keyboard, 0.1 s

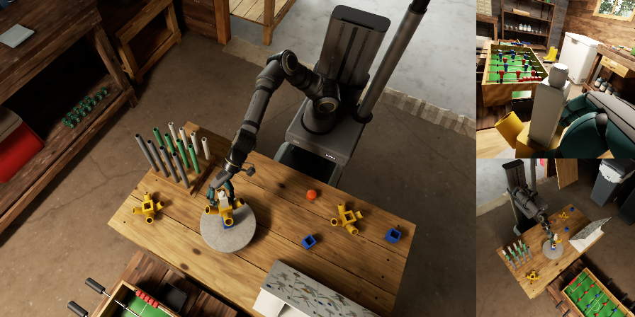R -77 931 377, 14 86 -49, -96 -1 -28, 39, tips 14 13 105, 18 65 106, 3 64 106. Base. Camera 1918, -3 87 50, 100 3 0

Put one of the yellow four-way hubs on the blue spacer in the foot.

> f18 x15
